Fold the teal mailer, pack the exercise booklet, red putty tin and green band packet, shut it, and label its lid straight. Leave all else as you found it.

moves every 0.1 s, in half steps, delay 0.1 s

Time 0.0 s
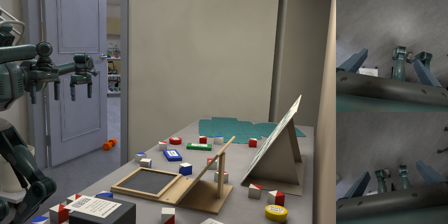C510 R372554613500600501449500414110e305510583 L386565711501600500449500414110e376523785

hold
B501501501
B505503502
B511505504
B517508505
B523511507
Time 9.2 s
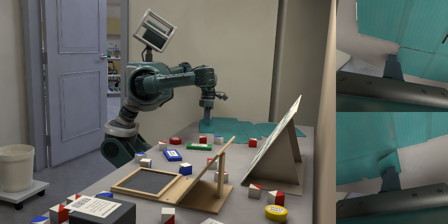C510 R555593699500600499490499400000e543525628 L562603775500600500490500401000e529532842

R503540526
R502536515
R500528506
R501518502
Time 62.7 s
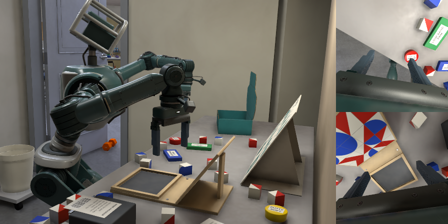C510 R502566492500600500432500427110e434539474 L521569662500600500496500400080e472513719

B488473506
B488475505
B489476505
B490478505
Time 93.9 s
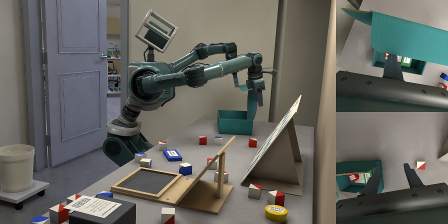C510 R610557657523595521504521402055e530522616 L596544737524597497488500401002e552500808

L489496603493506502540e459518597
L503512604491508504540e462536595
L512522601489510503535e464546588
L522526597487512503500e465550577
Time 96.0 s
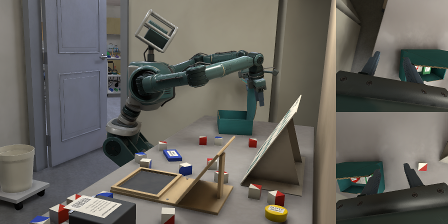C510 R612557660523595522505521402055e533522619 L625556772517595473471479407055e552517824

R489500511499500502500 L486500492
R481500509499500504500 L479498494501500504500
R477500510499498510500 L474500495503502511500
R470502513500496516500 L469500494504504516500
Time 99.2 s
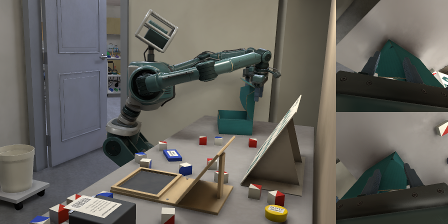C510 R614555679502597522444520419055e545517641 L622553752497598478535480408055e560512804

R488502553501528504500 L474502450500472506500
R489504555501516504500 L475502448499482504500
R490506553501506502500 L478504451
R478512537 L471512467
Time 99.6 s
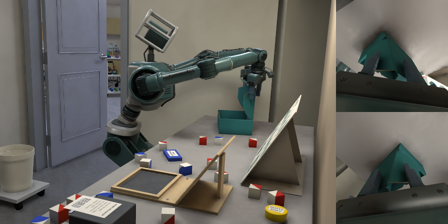C510 R612555690502598522433518428055e546516644 L617553742498598478547482414055e560511801

R459520520 L458520489
R448528509 L448526502e483496547
R444532508 L443532505
R448538507 L447540506
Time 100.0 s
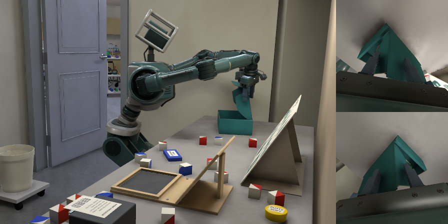C510 R602560693503597522433518428055e542517636 L607558742498598478547482414055e557511809

R455544506500500500500 L453544506
R464546503 L463546507501500502497
R473544499496500501500 L474546505504500501500
R481540493487500503500e500498500 L482542512513500499500
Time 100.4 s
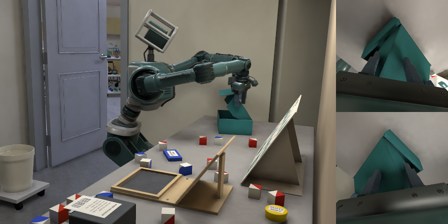C510 R594568694503598521433518428056e540520629 L599567743498598479548482414053e555513816

R486532490482500504500 L488532513519502499500
R492518492487500503500 L495518511516502500500
L498510506
R501502498
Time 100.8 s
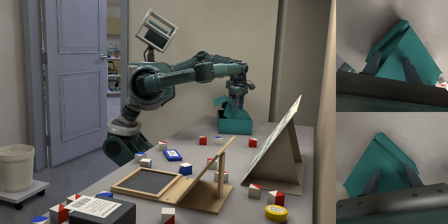C510 R592573692502599513433511427055e541519631 L598571745498599488547490412053e556513814

R501502498498500499500 L501502502500500500503
hold
R500500500
R500496500 L500500500
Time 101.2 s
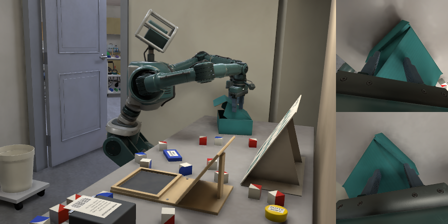C510 R592573692502599512433510426055e541519631 L598571745498599488547490412056e556513814

R500476500
R496452501501498498500
R475434508503490490500 L502500501502510499500
R451430514505482481460 L503498503505520497500
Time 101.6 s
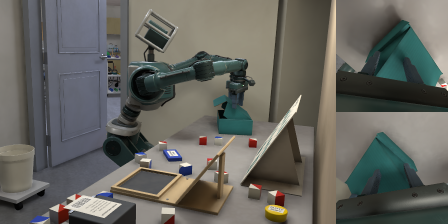C510 R591564693504599513435512425055e539515630 L598571745499599488545490411056e556513814

R434438524507480475460 L505498503507524498503e503496488
R429454535507480475460 L506500502507526498500
R427474549506478477460e475480479 L506500502507526498500
R428494559508478477466e484484490 L504502501507526498500
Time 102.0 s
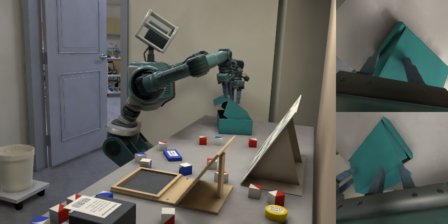C510 R576554700520596519451527417025e532510623 L599571745499600493528494404059e557512812

R438512570509478475500 L504502501507526498500
R448524577507478475500 L506502502507526498503
R463534583506478477500 L506502502509526498500
R477540587506478477500 L506502502508524500500
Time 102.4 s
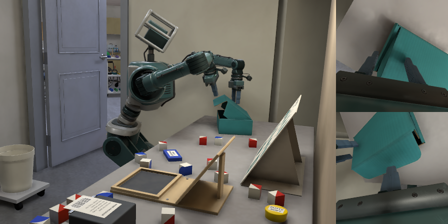C510 R565558716533590528470538412000e534509627 L600570746500600498509498400062e558512809

R488546590509478475500 L504502501504516499500
R496546584509478475500
R515546552504486485500e526518534
R535542516502494494500e515522514
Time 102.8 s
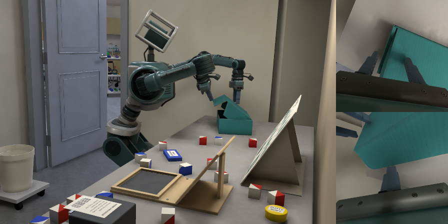C510 R564568731542583537489545411000e541512637 L601570745500600499502499400062e558512809

R549540496e509528496
R552536491e508528494
R552530493 L498504501
R545522494 L498506501
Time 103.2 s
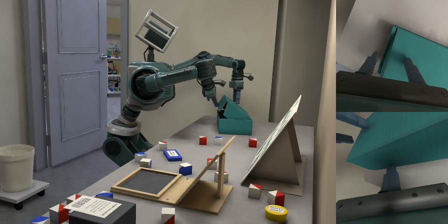C510 R574575731542583538490546412000e543517637 L601570745501600499503499400062e558512809

R528518495 L493514502
R511516497 L489520503
R496512501 L489524503
R483508502 L489526503e499502502
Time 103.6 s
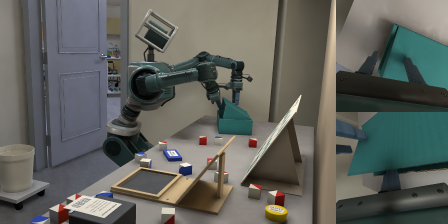C510 R577579730542583538490545411000e544520637 L599573746501600499503499400062e558513810

R468502504 L491526502
R459492497500502500522 L493524502
R464474463 L495524503
R473462422 L495524503502500501500
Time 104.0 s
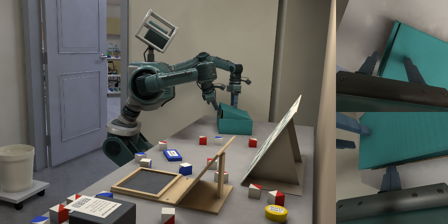C510 R570577728542583537489545411008e542518634 L598577746500600499502499400062e558514811

R480458397e428484400 L498526501
R481458395e417490401 L498526501
R476464396e408500403 L499524502
R477470394500500500500e400512409 L499520502
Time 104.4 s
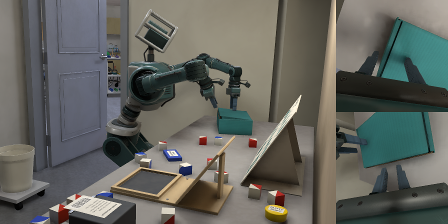C510 R566568706542582538489546412022e525517613 L597581746500600500502500400062e559516811

R493472395502508499500e400520419 L502514501
R513470392507518496500 L502508501
R519474385510524494500 L501490502
R515480384508524494500 L499476502
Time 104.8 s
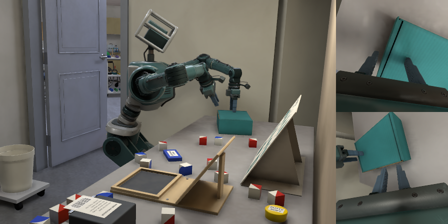C510 R566563684549579537482550416022e504523598 L597582746500600500502500400062e559516811

R506488425505516495500e435540472 L500476500
R501494471e480530490 L500488500
Re508528500
Re514530502
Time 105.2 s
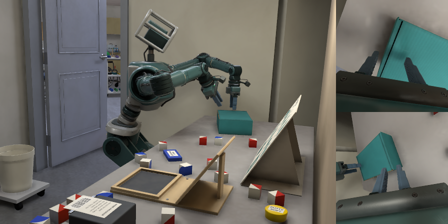C510 R567561674553577535477553418022e496530594 L597579746500600500502500400062e558515811

Re514534502
Re514530504
Re512532501
Re514534504 Le500498500
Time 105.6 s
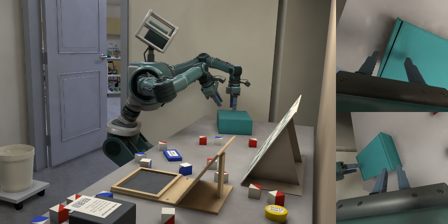C510 R567561674553578535477552418022e498537594 L597579746500600500502500400062e558515811

Re513536506
Re516538509
Re516542509
Re514542508
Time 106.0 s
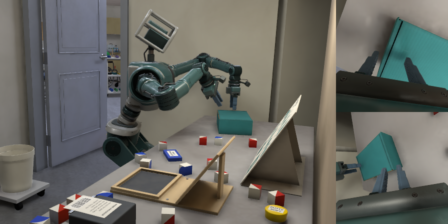C510 R567561674553578535477552418022e501545596 L597579746500600500502500400062e558515811

Re516544510
Re521548516
Re523552521
Re524556525
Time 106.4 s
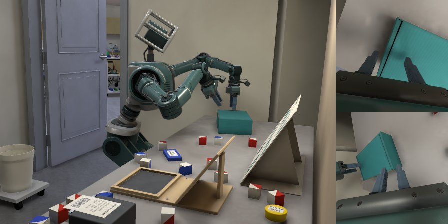C510 R567561674553578535477552418022e505555599 L597579746500600500502500400062e558515811

Re527558530
Re528560534
R500500494e522558535 L499496502500500500472
R492496444505510497500e459534497 L491472510500504500500
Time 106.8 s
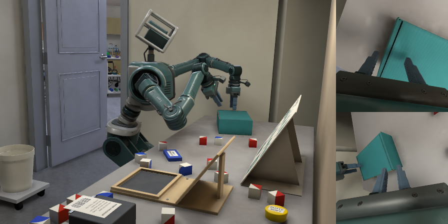C510 R567561673553578535477552418022e510567605 L597579746500600500502500400062e558515811

R480494389507520496500e386506455 L483448518500510500500
R469494376508520494500e358490449 L477446523500510500500
R465496399505516495500e379500472 L477462525500508500500
R465500414505514495500e411528501 L478474527499508502500
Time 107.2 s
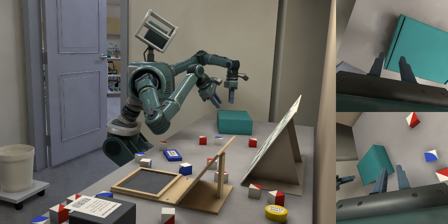C510 R562560652559574532469557424022e486569598 L593569751500600500496500400034e554511816

R459502414505516495500e434560524 L478476527499508502500
R444506408507518496500e443582543 L479482523500508500500
R430510405507520496500 L482488520500510500500
R417516407507522496500e428568553 L488492513
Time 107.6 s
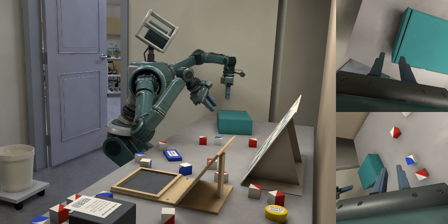C510 R550561633566570528463562431022e473583605 L589565756500600499490500401034e550510822

R406520411509524496500e399546552
R404520425510524494500e387528552
R409518436510526494500e389518559
R418516449510526494500e415520562
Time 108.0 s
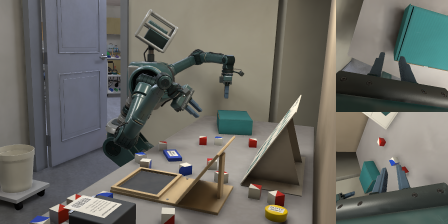C510 R531564617573566520455568442022e451591617 L588565757500600500489500401034e550510823

R428514460510526494500e448528563
R436512452510526492500e471530552
R443508435510524492500e462508540
R446504415510524492500e448486525
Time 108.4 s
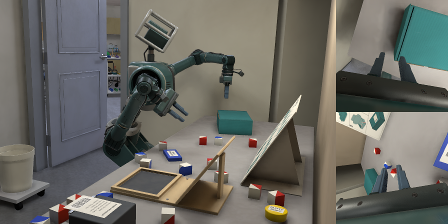C510 R517566606579561511449574456022e442595628 L588565757500600500489500401034e550510823

R447502403510526494500e460482512
R446502399510526494500e483490502
R447504397510526494500e495492495
R446504399508524494500
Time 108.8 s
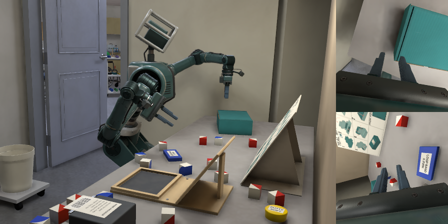C510 R506566585583557501446579471022e436592629 L588565757500600500489500401034e550510823

R446502399508524492500
R447502397510526492500
R447504397510526494500
R446504394510526494500
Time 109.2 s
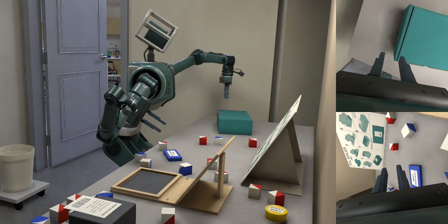C510 R495567564585552490447583486022e436588624 L588565757500600500489500401034e550510823

R447504397510526494500
R462502428505518495500
R484500469
R500500494500504500500
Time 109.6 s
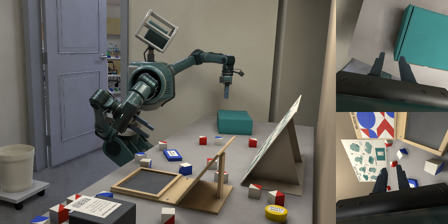C510 R487567549585550482449586496022e436584620 L588565757500600500489500401034e550510823

hold
hold
R478502459505510497500
R454502417508520494500
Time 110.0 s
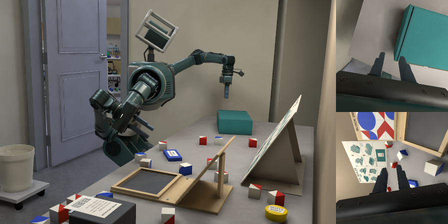C510 R485567546584550480449586499022e436583619 L588565757500600500489500401034e550510823

R443502396510524494500
R445502398510524494500
R456502418510526494500e513464466
R469502440508526494500
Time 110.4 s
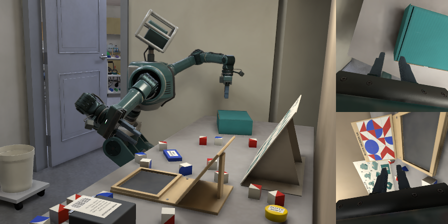C510 R475568526582548469454588514022e437574611 L588565757500600500489500401034e550510823

R484500467505516495500
hold
R498500499500502500500
hold
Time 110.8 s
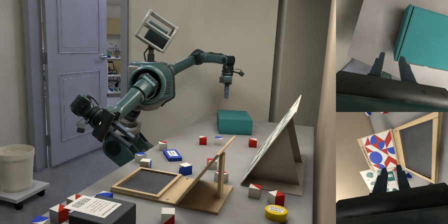C510 R473568522581547465457588519022e438573610 L588565757500600500489500401034e550510823

R500500500
hold
B499498500
B497494500
B494489500
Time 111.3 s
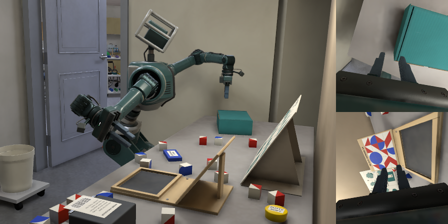C510 R472567522581547464457588519022e437573609 L588565756500600500489500401034e549510822

B492484500
B490480500
B488477500
B486474500
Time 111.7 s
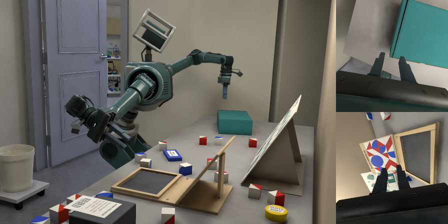C510 R468568515581547464457588519022e433573602 L584565750500600500489500401034e544510814

B485470499
B484467499
B482465500
B481463500
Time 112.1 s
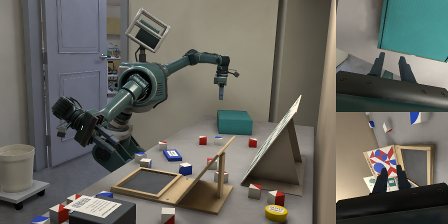C510 R460568503581547464457588519022e424573590 L576565738500600500489500401034e536510802

B480462500
B480461499
B480461500
B480461500
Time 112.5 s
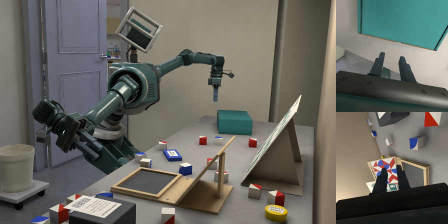C510 R449568489581547464457588519022e413573575 L565565723500600500488500401034e526510787

B480461500
B481462499
B482464499
B483467500
